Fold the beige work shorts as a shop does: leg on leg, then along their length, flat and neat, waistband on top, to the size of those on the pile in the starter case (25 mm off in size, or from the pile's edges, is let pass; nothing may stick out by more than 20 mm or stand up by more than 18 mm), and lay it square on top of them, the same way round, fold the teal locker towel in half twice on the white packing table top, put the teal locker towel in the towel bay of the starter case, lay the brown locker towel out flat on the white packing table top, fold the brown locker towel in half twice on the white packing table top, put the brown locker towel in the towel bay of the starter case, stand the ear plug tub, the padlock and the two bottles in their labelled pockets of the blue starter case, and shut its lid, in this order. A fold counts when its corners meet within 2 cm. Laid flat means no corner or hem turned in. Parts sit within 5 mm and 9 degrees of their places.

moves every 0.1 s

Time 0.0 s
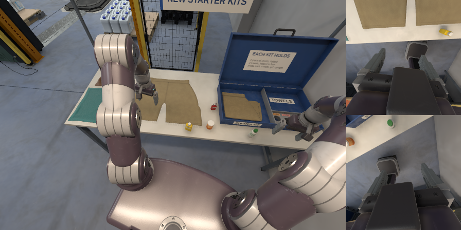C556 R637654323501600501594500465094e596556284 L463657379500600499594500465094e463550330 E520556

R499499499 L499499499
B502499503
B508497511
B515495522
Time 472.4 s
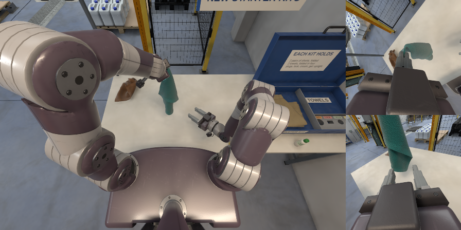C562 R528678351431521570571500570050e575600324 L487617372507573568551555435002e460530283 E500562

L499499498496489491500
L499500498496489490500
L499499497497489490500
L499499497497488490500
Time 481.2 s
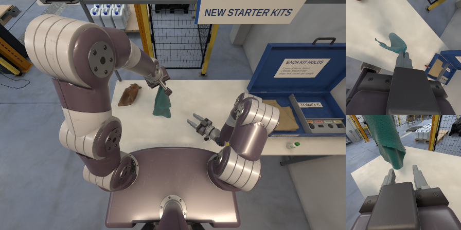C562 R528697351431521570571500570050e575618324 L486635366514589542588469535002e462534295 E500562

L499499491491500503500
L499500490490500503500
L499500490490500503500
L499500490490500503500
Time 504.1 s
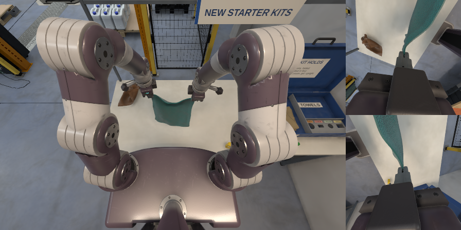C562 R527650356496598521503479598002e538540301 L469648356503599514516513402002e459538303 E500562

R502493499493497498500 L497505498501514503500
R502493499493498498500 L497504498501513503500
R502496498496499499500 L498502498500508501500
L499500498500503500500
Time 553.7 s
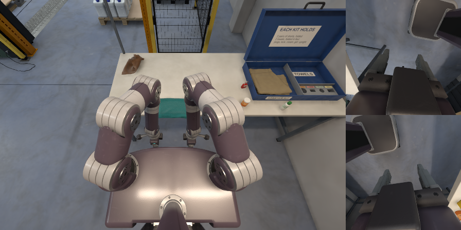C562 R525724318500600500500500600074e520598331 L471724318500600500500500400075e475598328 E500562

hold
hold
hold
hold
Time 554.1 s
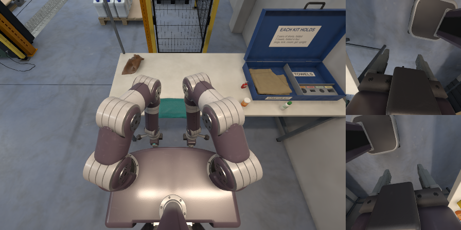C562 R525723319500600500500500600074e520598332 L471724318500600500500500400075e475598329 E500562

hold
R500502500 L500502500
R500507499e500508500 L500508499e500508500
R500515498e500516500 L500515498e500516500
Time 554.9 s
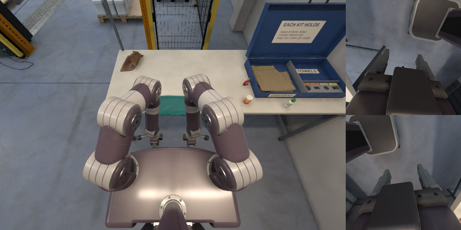C562 R525725318500600500500500600074e520599332 L471726318500600500500500400075e476599329 E500562

R500521499e500521500 L500520499e500521500
R500516499e501516499 L500515499e499515499
R500507499e501507499 L500508499e499508499
Re500502501
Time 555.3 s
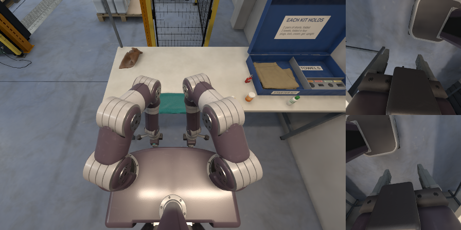C562 R525724318500600500500500600074e521598331 L471725318500600500500500400075e475598329 E500562

Re500500501 Le500500500
hold
hold
R500499503503500500497 L500498503503500500497
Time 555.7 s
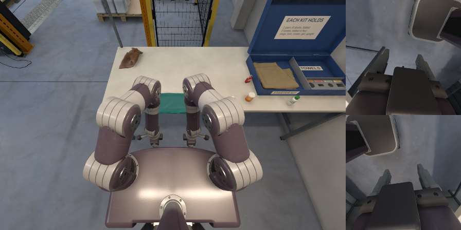C562 R525724318500600500500500600074e521599331 L471725318500600500500500400075e475599329 E500562

R500498506506500500495 L500497506506500500495
R500496508507500500500 L501496508507500500500
R501496509508500500497 L501495510508500500497
R501496510510500500500 L500495511510500500500
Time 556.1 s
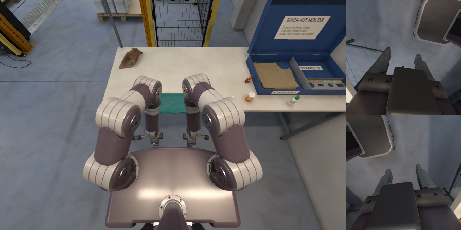C562 R526723322500599510500490599066e520598331 L471724322500599510500510401067e476598328 E500562

R501495512511500500497 L500496512511500500496
R500495513511500500500 L500495513511500500500
R500495513512500500496 L501494513512500500497
R501495514513500500500 L501495514513500500500
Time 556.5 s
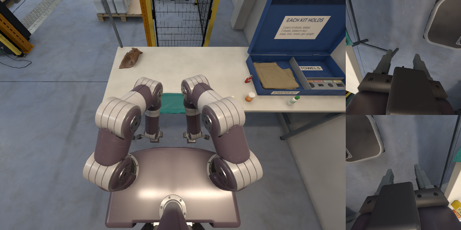C562 R526721328500596527500473596059e519599329 L472722328501596527500527404060e477598326 E500562

R501495515514501500496 L500495515513500500496
R501495514514501500500 L500494515514500500500
R500494515514500499496 L501494515515500500495
R500495515515500499500 L501494515515500501500
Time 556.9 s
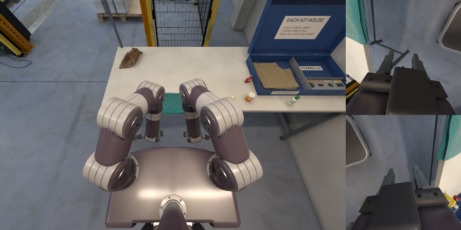C562 R526719335501589546501454589051e517602328 L472720335501589546500546411051e479601324 E500562

R501495516515500500496 L500494515515500501496
R501495516515500500500 L500495515515500500500
R501495515516500500496 L501495515515500500496
R500495515516500500500 L501495515516500500500
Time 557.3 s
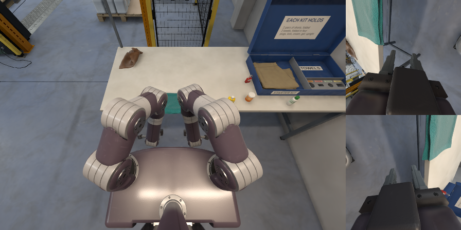C562 R527717342501576565501435576043e516608326 L472717342500576564499564424043e481607322 E500562

R500495515516500500497 L500495515516500500497
R500496515516500500500 L500496515516500500500
R500496515516500500497 L500496514516500500497
R500495514516500500500 L500496513516500500500
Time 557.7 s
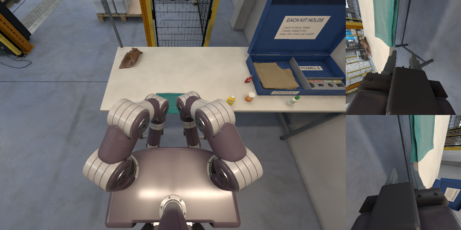C562 R527715349501559581501419559037e515617324 L472716349501559581499581441037e482616320 E500562

R501495513515500500497 L501496513515500500497
R501496513515500500500 L500496512515500500500
R501497513515500500497 L500495512515500500500
R500497512514500500500 L500496511514500500500
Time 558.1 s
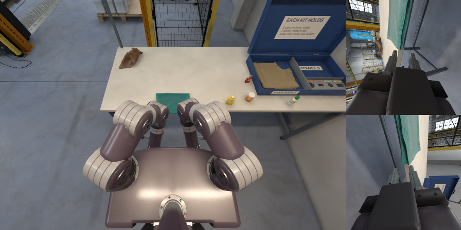C562 R527713355501540592500408540031e516626322 L472714355501540592499592460034e481625318 E500562

R500496511513500500500 L500496510513500499495
R500496510513500500500 L500497509513500499500
R500497510513500500496 L500497509512500500500
R500498509512500500500 L500497509511500500500
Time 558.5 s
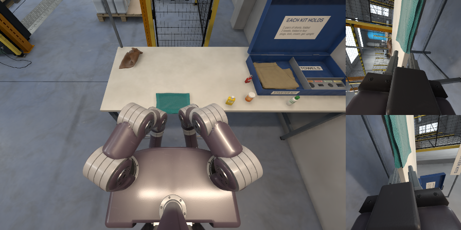C562 R527712360501521598500402521027e518635320 L472713360501521598500598479029e479634316 E500562

R500498508510500500500 L500497508511500500496
R500498507509500500500 L500498506510500500500
R500497507509500500497 L500498506509500500500
R500498505508500500500 L500498505508500500500
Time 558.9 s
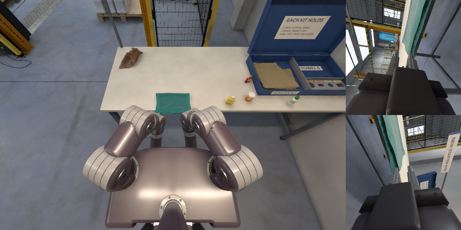C562 R527711364501506600500400506024e521641319 L472712363501506600500600494025e477641315 E500562

R500498504506500500500 L500498504506500500500
R500499502504500500500 L500499501503500500500
hold
L500499499
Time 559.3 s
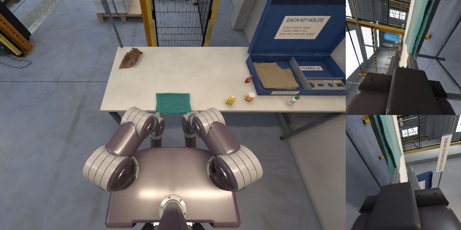C562 R527711365502500600500400500024e522644318 L472712365501500600500600500025e476644314 E500562

hold
hold
R501501500 L500501500
R501502501 L500504500
R501503502 L500505501
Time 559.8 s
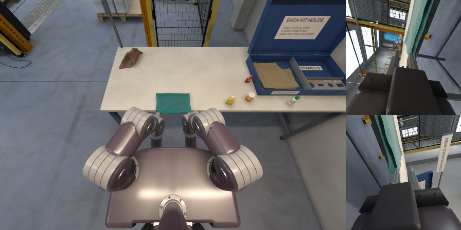C562 R528712366502500600500400500024e522645318 L472713365501500600500600500025e476645314 E500562

R501504503 L500506502
R501504504 L500506503
R500503504 L500505504
R500502505 L500504505
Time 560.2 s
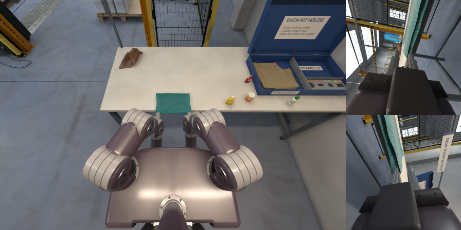C562 R528714368501500600500400500024e523647318 L472716367501500600500600500025e475647314 E500562

R500502507 L500503506
R500501507 L500502507
R500500506 L500500508
R500499506 L500499507
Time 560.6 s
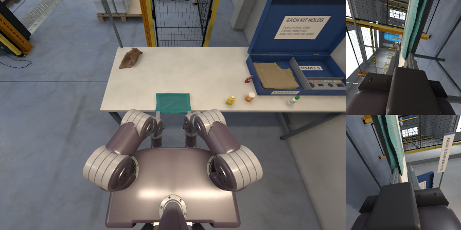C562 R528715371502500600500400500024e525647319 L473717370501500600500600500025e474648315 E500562

R500499505 L500499506
R500498505 L500499505
R500498504 L500499504
hold
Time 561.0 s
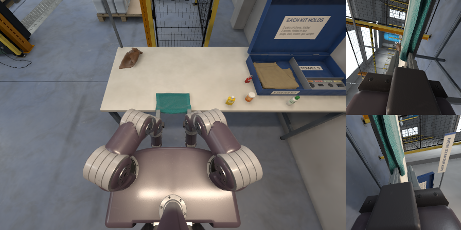C562 R528714374502500600500400500024e525647320 L473717373501500600500600500025e473648316 E500562

hold
hold
R500501499 L500500499
R500502499 L500501499
R500503498 L500503499
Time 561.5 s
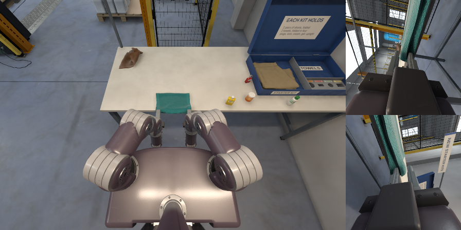C562 R528715374502500600500400500024e526647320 L473717373501500600500600500025e473648316 E500562

R500503498 L500503498
R500503498 L500502498
R500502499 L500502499
hold
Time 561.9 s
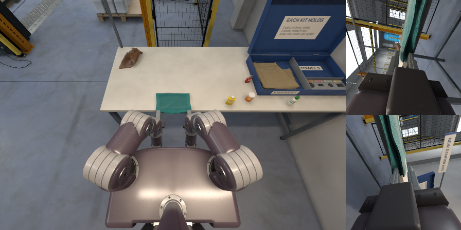C562 R528717373502500600500400500024e526649319 L473719373501500600500600500025e472650315 E500562

L500500499
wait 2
R500499500 L500499500
R500499501500500500496 L500498501501500500495
R500498501
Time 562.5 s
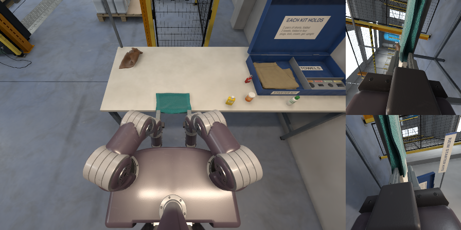C562 R528717374502500600500400500023e526649319 L473719373501500600500600500020e472650315 E500562

R500498500500500500493 L500497500500500500496
R500498499
R500497499500500500496 L500497499500500500496
L499497499
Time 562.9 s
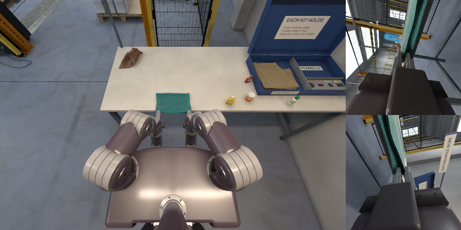C562 R528716374502500600500400500012e526648319 L473718373501500600500600500012e472649315 E500562

R499498499500500500497 L499497499500500500495
R500498499 L500497499
R500497499500500500493 L500496499500500500495
hold
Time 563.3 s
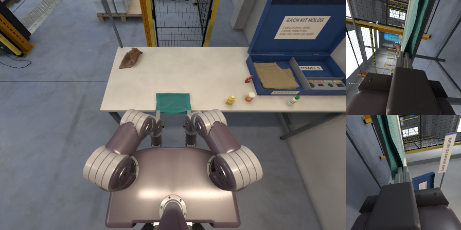C562 R528715374502500600500400500003e526647320 L472717373501500600500600500002e473648316 E500562

R500498499 L500497500
hold
hold
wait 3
R500497499 L500497499
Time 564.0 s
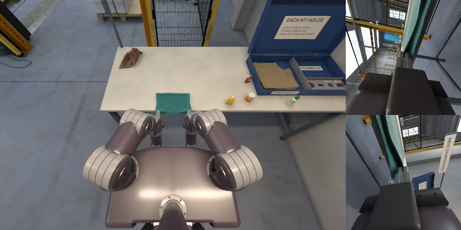C562 R528715374502500600500400500003e526647320 L472717373501500600500600500002e473648316 E500562

R500495500 L500495499
R500493500 L500493499
R500493500 L500493500501500500500
R500492501 L500492501
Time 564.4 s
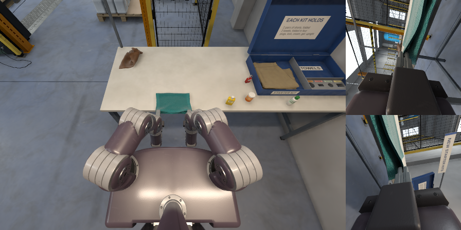C562 R528713374501500600500400500003e525644321 L473714373501500600500600500002e473646317 E500562

R500491501 L500491501
R499490502 L500491502
R499490502 L499491503
R499489501501500500500 L499490503
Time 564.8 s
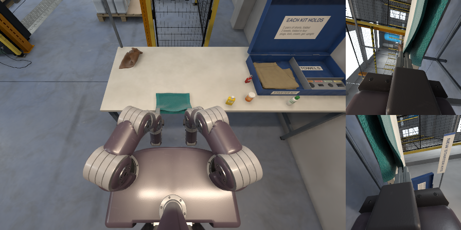C562 R528709375501500600500400500003e525641322 L472711374501500600500600500002e473642318 E500562

R499488499 L499489502
R498490498 L497490501
R497495495 L495493499
R497499493 L496497497
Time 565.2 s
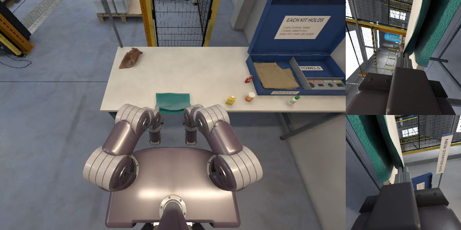C562 R527706374501500600500400500003e523638323 L471707375501500600500600500002e472638320 E500562

R499502492 L497502495
R499505493 L498506495
R499507495 L499509495
R500509496 L500509496
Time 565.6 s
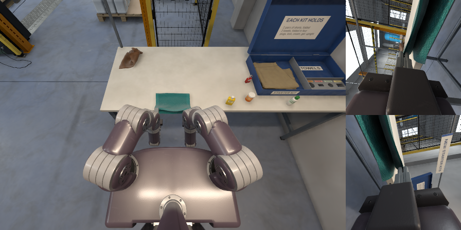C562 R526708372501500600500400500003e522640321 L470710374501500600500600500002e471641319 E500562

R501510495 L500509495
R501509495 L500508496
R500507496 L500507496
R500506497 L500506496
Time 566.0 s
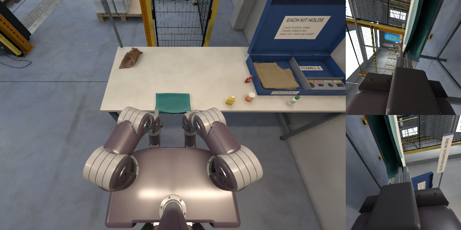C562 R527712370501500600500400500003e523645319 L470714372501500600500600500002e471645317 E500562

R500506497 L500505497
R500505497 L500505497
R500504498 L500504498
R500502498
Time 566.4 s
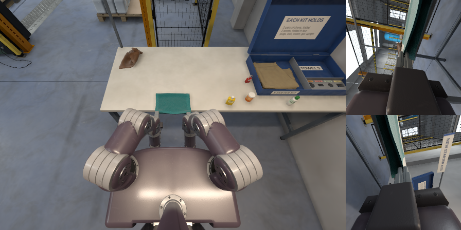C562 R527715370502500600500400500003e523647318 L470716371501500600500600500002e471648316 E500562

hold
hold
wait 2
R500497499 L500497499
R500494499 L500494499
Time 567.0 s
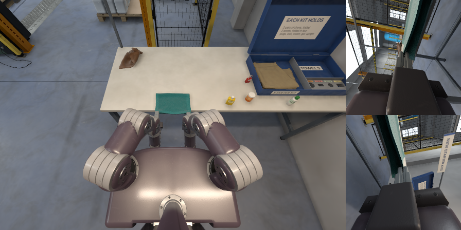C562 R527714369501500600500400500003e523647318 L470716371501500600500600500002e471647316 E500562

R500492500 L500492500
R500491501 L500491500
R500489502 L500489501
R500490502 L500489501
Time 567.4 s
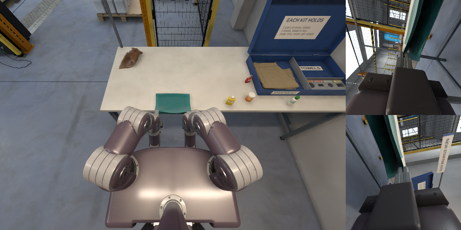C562 R527711370501500600500400500003e522643319 L470712372501500600500600500002e471644318 E500562

R500493502
R500498501 L500499498
R500504499 L500504496
R500508497 L500507496
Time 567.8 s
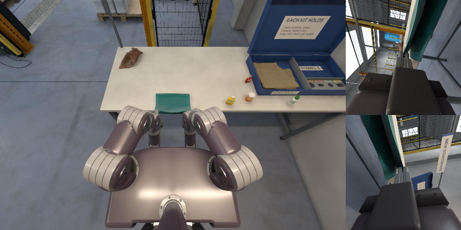C562 R527710371501500600500400500003e522643320 L470712371501500600500600500002e472643317 E500562

R500509496 L500508496
R500508496 L500508496
R500506497 L501506497
R500504498 L501505498
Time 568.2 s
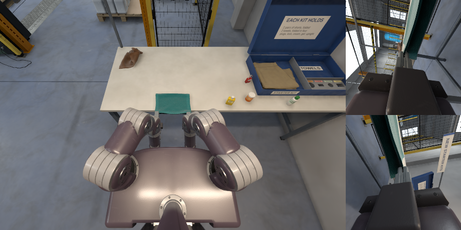C562 R527714370502499600500400499003e523646318 L470715370501500600500600500002e471647316 E500562

R500502498
L500500499
hold
hold
R500500499500500500510 L500499499500500500510
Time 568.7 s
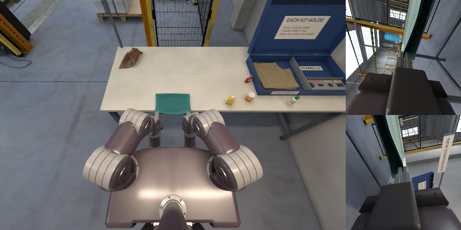C562 R527715369501500600500400500003e523647318 L470716370501500600500600500002e471648315 E500562

R500501499500500500513 L500500499500500500513
R500501499 L500501499
R500501499500500500504 L500501499500500500504
R500501497 L500501497
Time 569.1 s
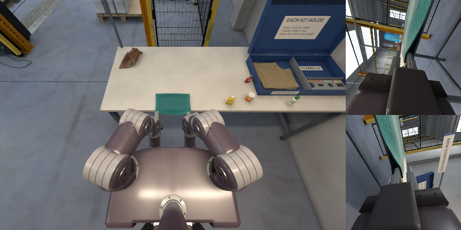C562 R527716369501500600500400500020e523648317 L470717370501500600500600500019e471648315 E500562

R500500495500500500504 L500501495500500500504
R500500492 L500500492
R500499489500500500504 L500499489500500500504
R500498487 L500498487
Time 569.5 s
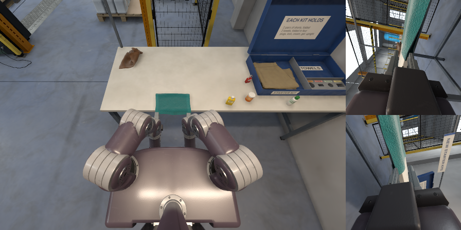C562 R527716366501500600500400500028e522648316 L470717367501500600500600500027e472649314 E500562

R500496487 L500497486
R500496488 L500496488
R500495490 L500496490
R500496494 L500496494
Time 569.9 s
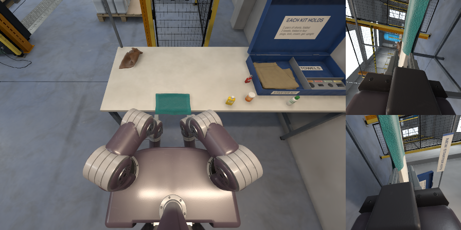C562 R526714361501500600500400500028e520647314 L470716362501500600500600500027e474648313 E500562

R500499497500500500503 L500498498501500500503
hold
L500500499500500500500
hold
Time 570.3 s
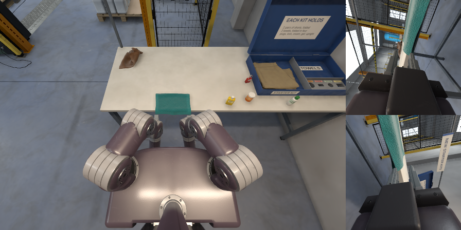C562 R526714361501500600500400500031e519647314 L470716361501500600500600500030e474648312 E500562

L500499499
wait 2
R500498500 L500499499
R500494500e500496502 L500494499e500495500
R501487499e500489502 L500486499e500487500
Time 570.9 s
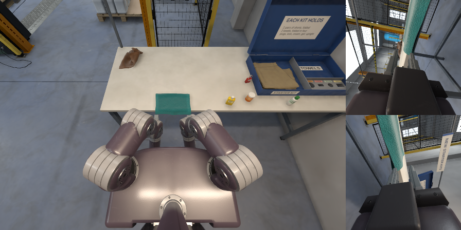C562 R526714361501500600500400500031e519647315 L470715361501500600500600500030e474648312 E500562

R500479499e499481502 L500479499e501480501
R500474499e499476502 L500474499e501476502
R500474499e500476501 L500474500e501476501
R500477499e500479500 L500478500e500479500
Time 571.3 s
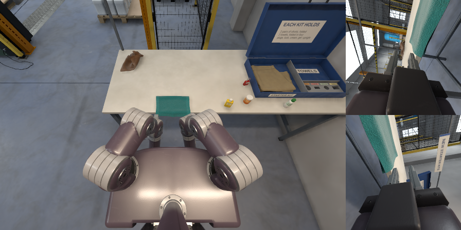C562 R526713361501500600500400500031e519646315 L470714361501500600500600500030e474646313 E500562

R500480499e500481500 L500480499e500481500
R500483499e501484499 L500483499e500484499
R500490500e502491497 L500490499e499490497
hold
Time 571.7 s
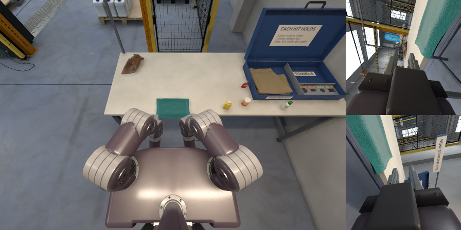C562 R526713361501500600500400500031e519647315 L470715362501500600500600500030e474647312 E500562

hold
R500499499
hold
hold
